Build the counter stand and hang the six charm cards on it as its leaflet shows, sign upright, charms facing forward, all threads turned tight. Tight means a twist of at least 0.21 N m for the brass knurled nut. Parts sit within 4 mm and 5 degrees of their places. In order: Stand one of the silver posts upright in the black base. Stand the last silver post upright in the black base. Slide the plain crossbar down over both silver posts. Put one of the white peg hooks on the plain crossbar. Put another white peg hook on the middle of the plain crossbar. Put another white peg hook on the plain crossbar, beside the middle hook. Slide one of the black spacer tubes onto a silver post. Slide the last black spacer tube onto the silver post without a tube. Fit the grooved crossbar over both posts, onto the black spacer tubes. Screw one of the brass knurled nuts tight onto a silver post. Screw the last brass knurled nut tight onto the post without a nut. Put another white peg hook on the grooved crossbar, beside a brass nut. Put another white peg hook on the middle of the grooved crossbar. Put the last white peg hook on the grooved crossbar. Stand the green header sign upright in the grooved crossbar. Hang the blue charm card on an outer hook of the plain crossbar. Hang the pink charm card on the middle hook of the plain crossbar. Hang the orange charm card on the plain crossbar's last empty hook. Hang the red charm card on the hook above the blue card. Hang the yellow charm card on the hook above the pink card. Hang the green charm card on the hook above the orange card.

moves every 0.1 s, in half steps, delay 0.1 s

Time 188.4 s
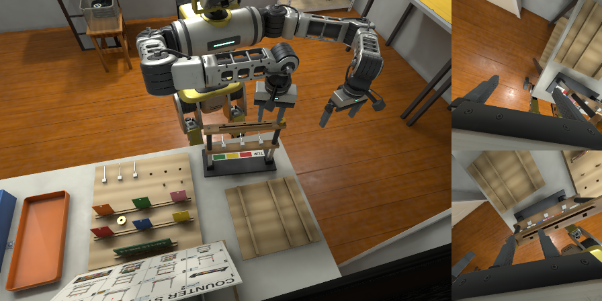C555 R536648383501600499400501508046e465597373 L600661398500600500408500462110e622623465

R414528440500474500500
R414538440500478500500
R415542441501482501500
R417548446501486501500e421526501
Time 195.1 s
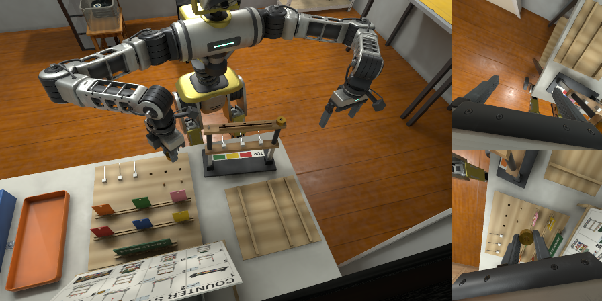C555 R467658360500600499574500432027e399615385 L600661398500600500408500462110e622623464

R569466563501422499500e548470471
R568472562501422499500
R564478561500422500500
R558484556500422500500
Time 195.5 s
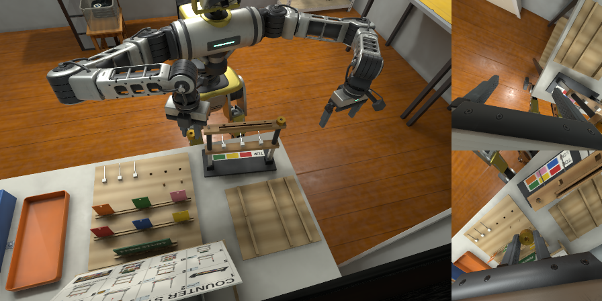C555 R482651374500600500599500486027e409609378 L600661398500600500408500462110e622623464

R552492547501424499500
R541502541501428499500e543494483
R527512527501444499500e528496490
R513514512500462500500e514504494
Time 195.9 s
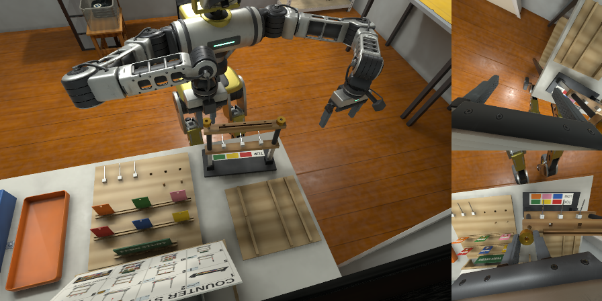C555 R492650384500600500592500539027e421607373 L600661397500600500408500462110e622623465

R504510501500482500500
hold
R500500500
hold
hold
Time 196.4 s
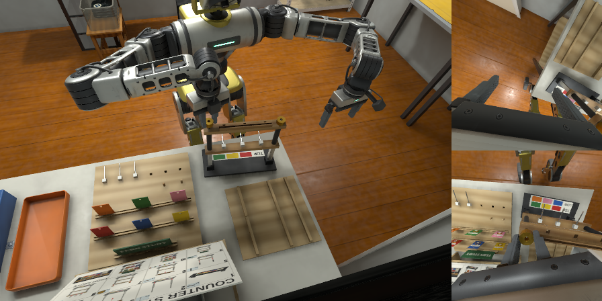C555 R493652384500600500587500550027e422607372 L600661398500600500408500462110e622623465

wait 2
R499502501
R499506501
R499510501
R499512501
R499512501
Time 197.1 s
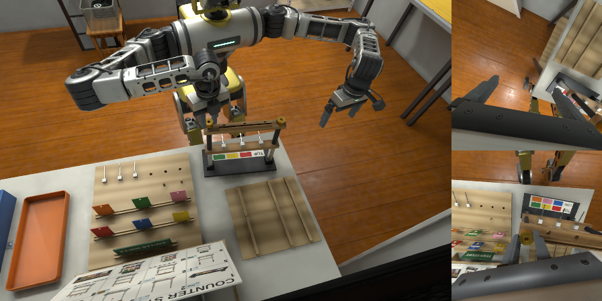C555 R493653385500600500587500550027e422608372 L600661398500600500408500462110e622623465

R500510500
R500510500
R500508500
R500504500
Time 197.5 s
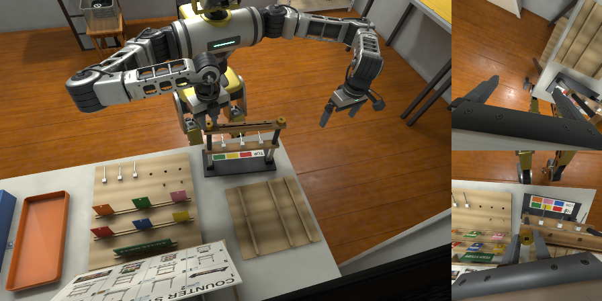C555 R492656385500600500587500550027e422609372 L600661398500600500408500462110e622623465

hold
hold
R500500500
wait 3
R500502500500544500500
R500504500500588500500
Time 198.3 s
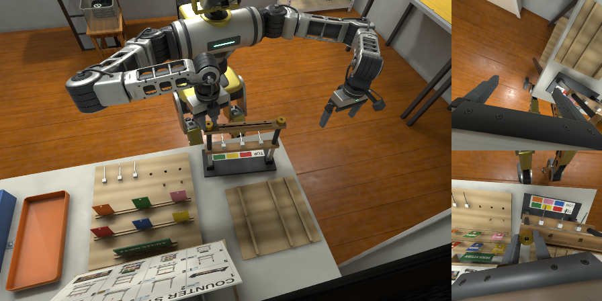C555 R492656385500600500588500547027e422609372 L600661398500600500408500462110e622623465

R500504500500604500500e499486504
R500504500500606500500
R500504500500606500500
R500504500500606500500e499486504
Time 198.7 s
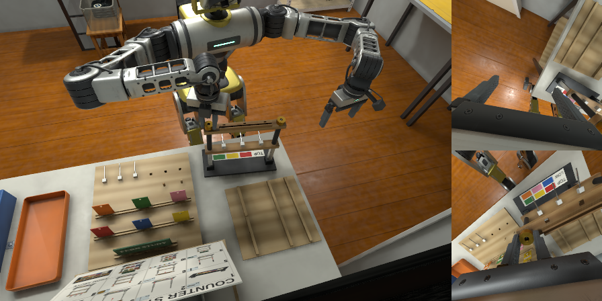C555 R492656385500600500596500473027e422607372 L600661398500600500408500462110e622623465

R500504500500606500500
R500504500500606500500
R500504500500606500500e500484506
R500504500500608500500
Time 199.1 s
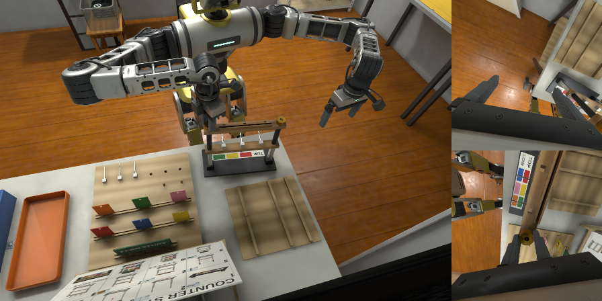C555 R492656385500600500550500413027e421604373 L600661398500600500408500462110e622623465

R500504500500608500500
R500504500500606500500
R500504500500606500500e500482506
R500504500500606500500
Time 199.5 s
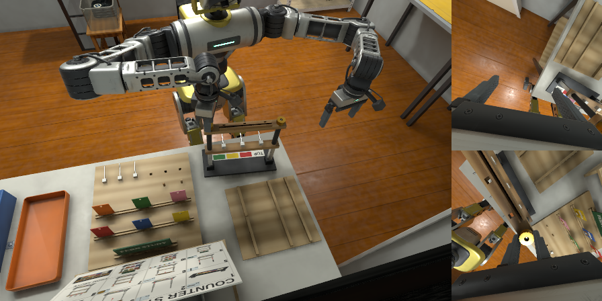C555 R492656385500600499474499403027e421601374 L600661398500600500408500462110e622623465

R500504500501606501500
R500504500501606501500e502482507
R500504500500606500500
R500504500500606500500
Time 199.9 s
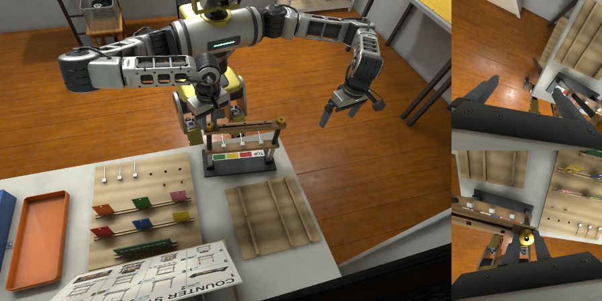C555 R493656385500600500414499450027e421597376 L600661398500600500408500462110e622623465

R500504500500606500500e499482507
R500504500500608500500
R499504501500608500500
R500504500500606500500e500482508
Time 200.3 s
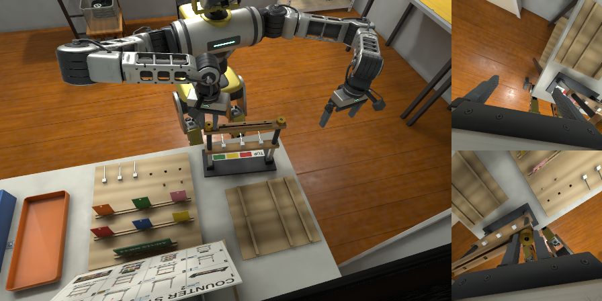C555 R493656385500600500403500526027e421594377 L600661398500600500408500462110e622623465

R500504500500606500500
R500504500500592500510
R500504500500518500505e499496501
R499504501501438499500
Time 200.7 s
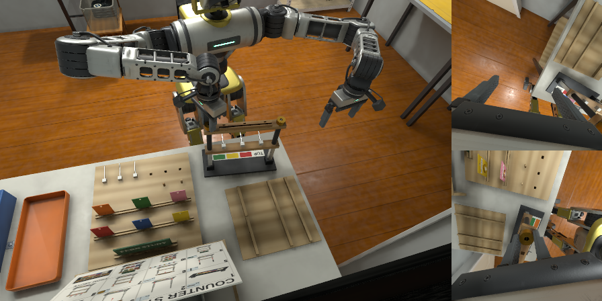C555 R493656385500600500440500580027e422590379 L600661398500600500408500462110e622623465

R497504500503398500500
R499504499501390501500e500516492
R501504499500388500500
R500500500500390500500
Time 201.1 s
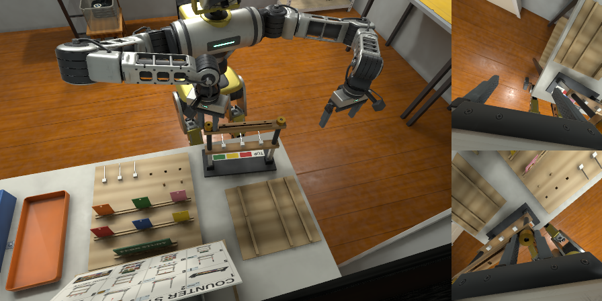C555 R492656384499600500402499520032e421593378 L600661397500600500408500462110e622623465

R499500501500390500500
R500500500500390500500e501516493
R501500499500392500500
R500500500500392500500
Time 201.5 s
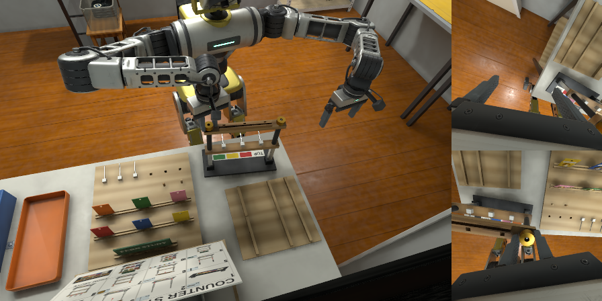C555 R492656385499600500418499442032e421597376 L600661398500600500408500462110e622623465

R500500500500390500500e500514494
R500500500500390500500
R500500500500390500500
R500502500500390500500e501514496
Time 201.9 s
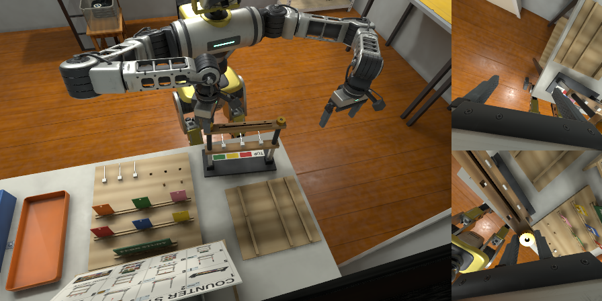C555 R492656385500600500486500401032e421601374 L600661398500600500408500462110e622623465

R500500500500390500500
R500500500500392500500
R500500500500392500500
R500500500500390500500e501512496
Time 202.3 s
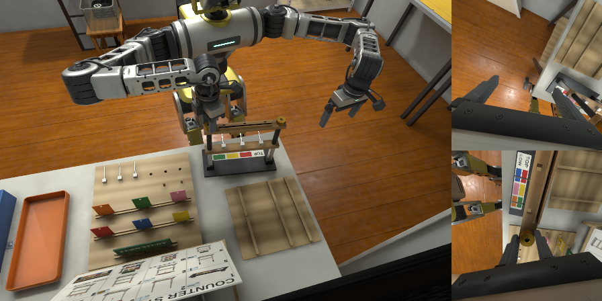C555 R493657385500600500562500421032e421604373 L600661398500600500408500462110e622623465

R500500500500390500500
R500500500500390500500
R500502500500390500500e503512497
R500500500500392500500
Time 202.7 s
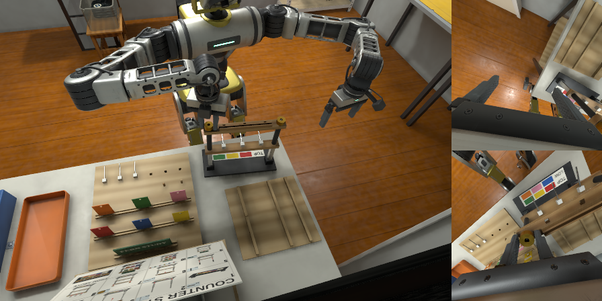C555 R492656385500600500600500491032e422608372 L600661398500600500408500462110e622623465

R500500500500392500500
R500500500500390500500e503512497
R500500500500390500500
R500500500500390500500
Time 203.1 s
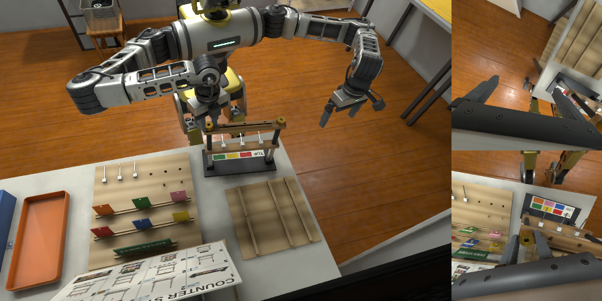C555 R492657385500600500575500566032e422610372 L600661398500600500408500462110e622623465

R500500500500390500500e503510497
R500500500500398500500
R500500500500436500500
R500502500500476500500
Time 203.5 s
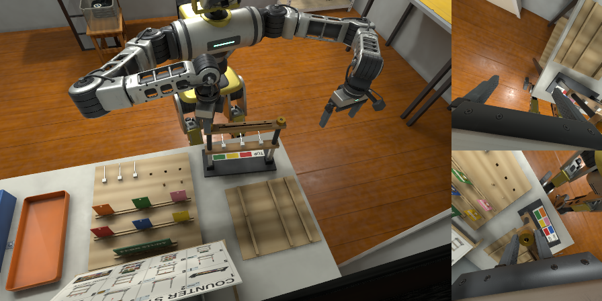C555 R492656385500600500510500600032e423613371 L600661398500600500408500462110e622623465

R500500500
hold
R500500500500508500490
R500500500500546500500
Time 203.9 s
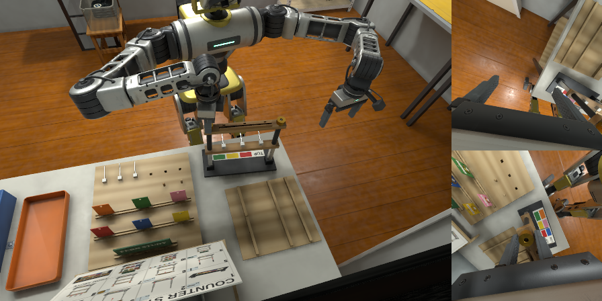C555 R492656385500600500506500600031e423613371 L600661398500600500408500462110e622623465

R500500500500586500500
R500500500500606500500e496482504
R500500500500608500492
R500500500500610500500
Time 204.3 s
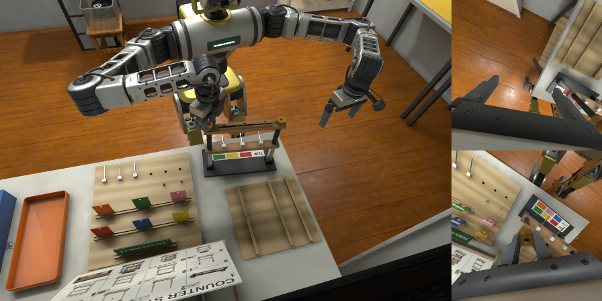C555 R492656385500600500563500578027e422612371 L600661398500600500408500462110e622623465

R500500500500610500500
R500500500500610500500e499484504
R500500500500608500500
R500500500500608500500
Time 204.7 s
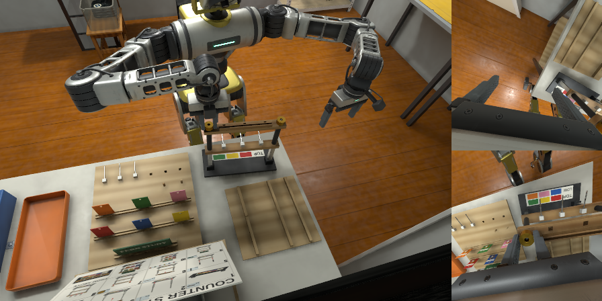C555 R492657385500600500600500508027e422609372 L600661398500600500408500462110e622623465

R500500500500610500500e499484504
R500500500500610500500
R500500500500610500500
R500500500500610500500e500484506
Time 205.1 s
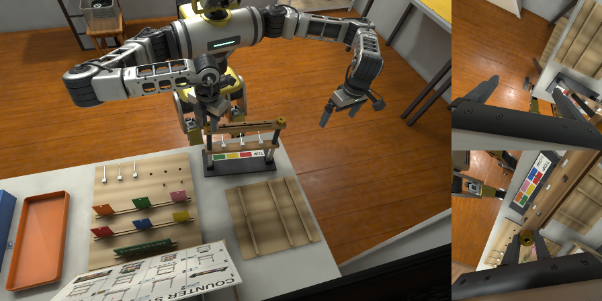C555 R492657384500600499575500433027e421606373 L600661398500600500408500462110e622623465

R500500500500608500500
R500500500500608500500
R500500500500610500500e500482506
R500500500500610500500
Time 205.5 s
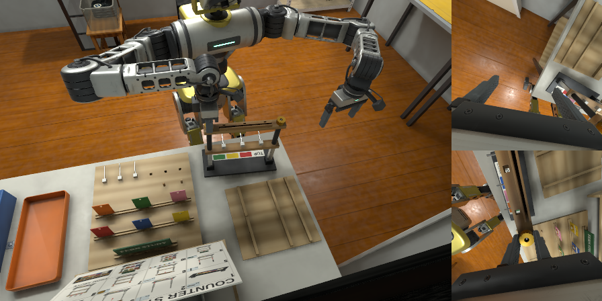C555 R492657384500600499504499400027e421603374 L600661398500600500408500462110e622623465

R501500501500610500500
R501500501500610500500e500482506
R500500500500608500500
R500500500501608499500
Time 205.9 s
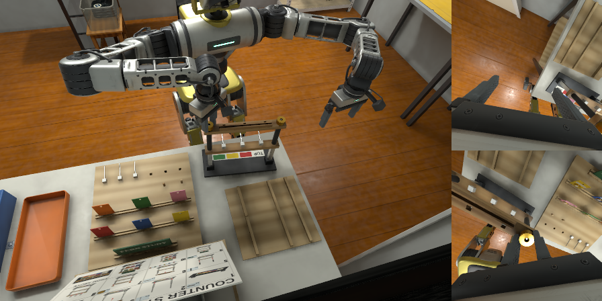C555 R493657385499600500430499429027e422599375 L600661398500600500408500462110e622623465

R500500500501610499500e498482509
R500500500500610500500
R500500500500610500500
R500500500500610500500e498482509
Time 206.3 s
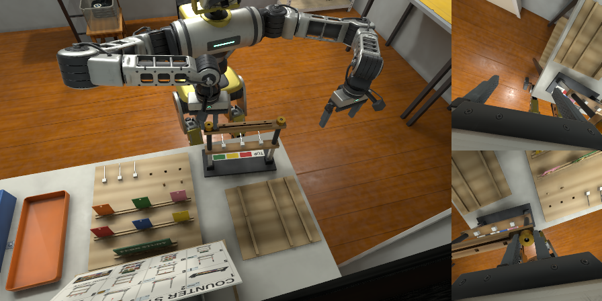C555 R493657385499600500400499501027e421595377 L600661398500600500408500462110e622623465

R500500500500610500500
R500500500500608500500
R500500500500594500510e502480510
R500500500500520500505
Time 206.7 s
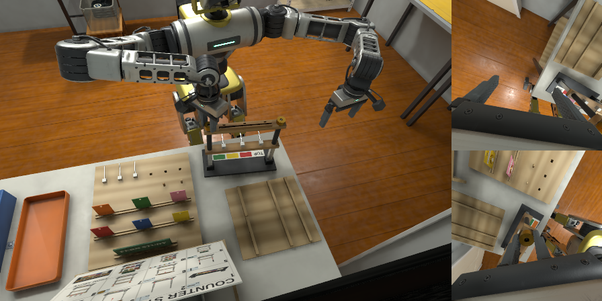C555 R493657384500600500431500573027e421592378 L600661398500600500408500462110e622623465

R501500501500438500500
R499500501500398500500
R499500499500390500500e498518493
R500500500500390500500
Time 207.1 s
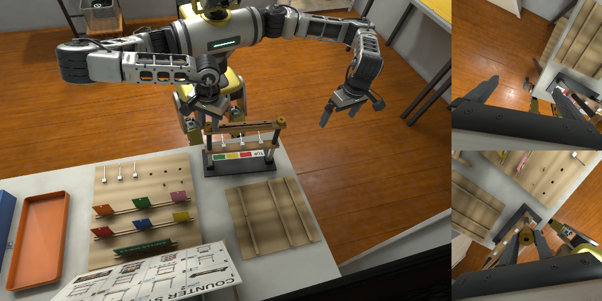C555 R492657385500600500407500538032e421593378 L600661398500600500408500462110e622623465

R500500500500390500500
R500500500500390500500e500516492
R500500500500392500500
R500500500500392500500
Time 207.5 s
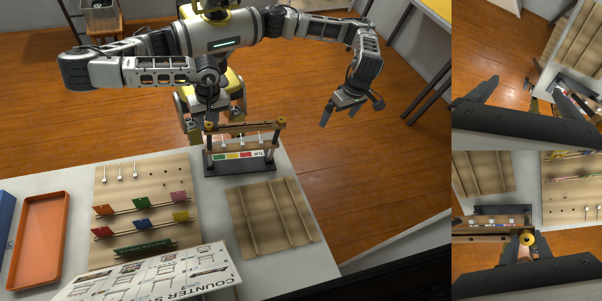C555 R493657385500600500409500458032e421597376 L600661397500600500408500462110e622623465

R500502500500390500500e500516494
R500500500500390500500
R500500500500390500500
R500500500500390500500e501514496
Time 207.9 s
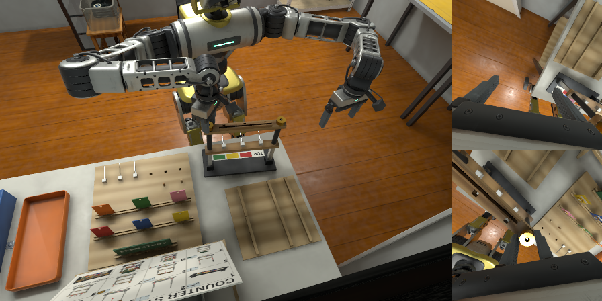C555 R493657385500600500467500405032e421600375 L600661398500600500408500462110e622623465

R500500500500392500500
R500498500500392500500
R500500500500390500500e503514494
R500500500500390500500
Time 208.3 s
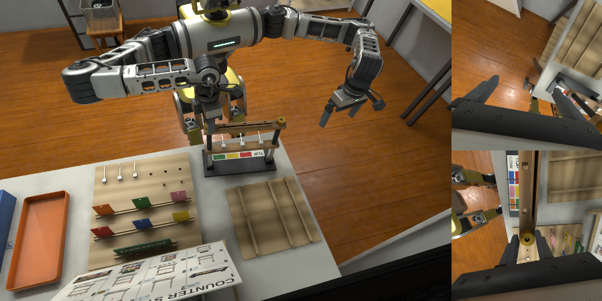C555 R493657385500600500546500411032e421604374 L600661398500600500408500462110e622623465

R500500500500390500500
R500502500500390500500e503512497
R500500500500390500500
R500498500500392500500
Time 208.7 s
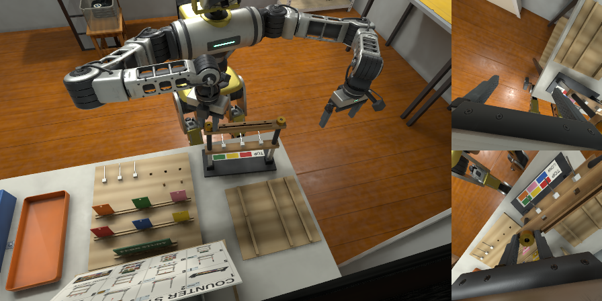C555 R493657385500600500596500472032e422607372 L600661398500600500408500462110e622623465

R500500500500392500500
R500500500500390500500e500510497
R500500500500390500500
R500500500500390500500
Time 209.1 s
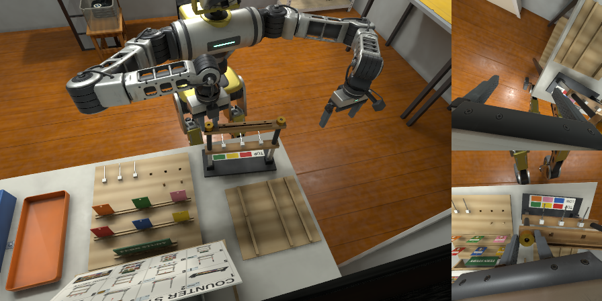C555 R492656385500600500586500551032e422610372 L600661398500600500408500462110e622623465

R500500500500390500500e498514496
R500500500501390499500
R500500500501398499500
R500500500500436500500
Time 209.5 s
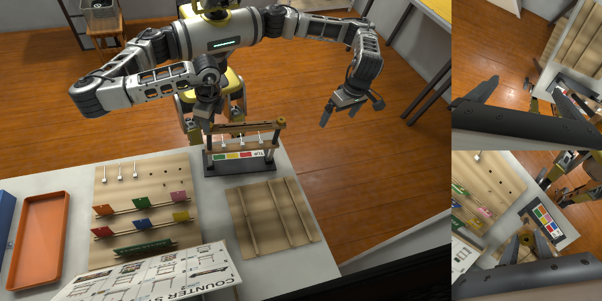C555 R492656385500600500523500597032e423613371 L600661398500600500408500462110e622623464

hold
hold
R500500500500500500500
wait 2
R500500500500546500490e497488503
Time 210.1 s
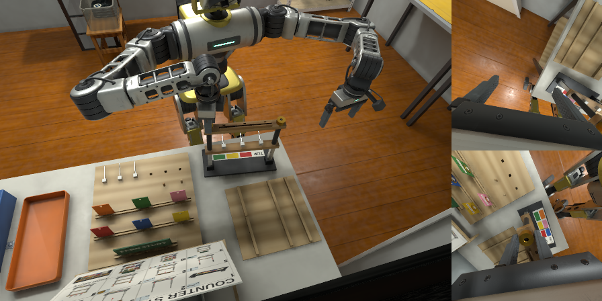C555 R492656385500600500504500600032e423614371 L600661398500600500408500462110e622623465

R500500500500590500500
R500500500500608500500
R500500500500610500500e496482504
R500500500500610500500
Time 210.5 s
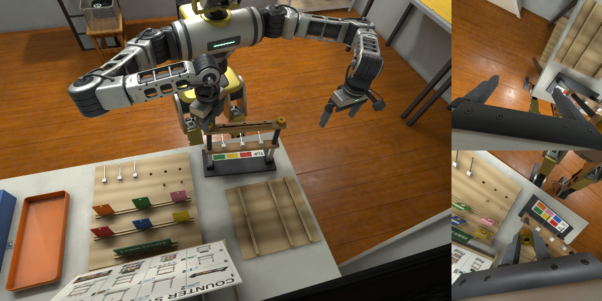C555 R492656385500600500562500579026e422612371 L600661398500600500408500462110e622623465

R500500500500610500495
R500500500500610500500
R500500500500608500500e499484504
R500500500500608500500
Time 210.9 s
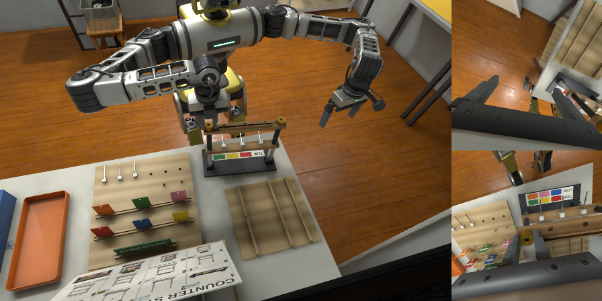C555 R493657385500600500600500509025e422609372 L600661398500600500408500462110e622623465

R500500500500610500500
R500500500501610501500e499484504
R500500500501610501500
R500500500500610500500
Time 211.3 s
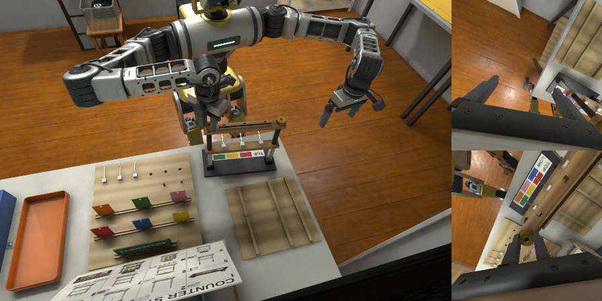C555 R492657384500600500575500434025e422606373 L600661398500600500408500462110e622623465

R500500500500610500500e500484506
R500500500500610500500
R500500500500608500500
R499500501501608501500e500482506
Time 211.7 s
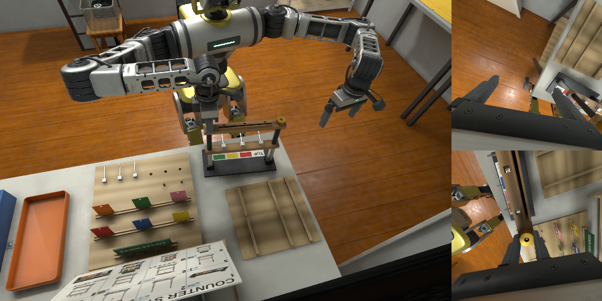C555 R493657384500600500504500400025e421603374 L600661398500600500408500462110e622623465

R499500501501610501500
R501500501500610500500
R501500501500610500500e500484506
R500500500500610500500
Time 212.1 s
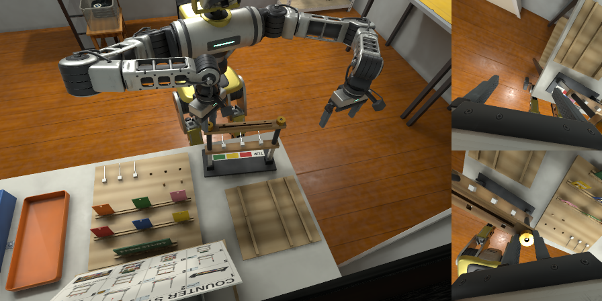C555 R492657385500600500431500428025e421599375 L600661398500600500408500462110e622623465

R500502500500610500500
R500502500500610500500e499480510
R500502500500608500500
R500502500500608500500
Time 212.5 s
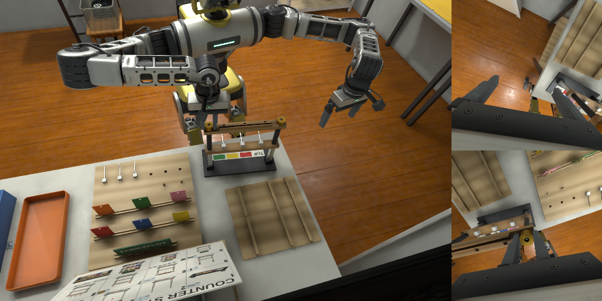C555 R493657385500600500400500501025e421595377 L600661398500600500408500462110e622623465

R500502500500610500500e500480508
R500502500500610500500
R500502500500594500510
R500500500501520501506
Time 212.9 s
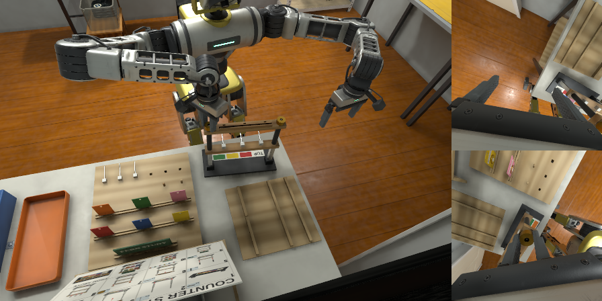C555 R493657385500600500431500572025e421591379 L600661398500600500408500462110e622623465

R500500500500438500500e501508496
R500500500500398500500
R500500500500392500500
R500500500500390500500
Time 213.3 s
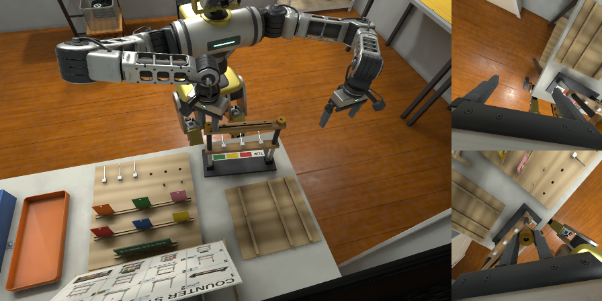C555 R492657385500600500407500537031e421593378 L600661398500600500408500462110e622623465

R500500500500390500500e498516493
R500500500500390500500
R500500500500392500500
R500500500500392500500e500516494
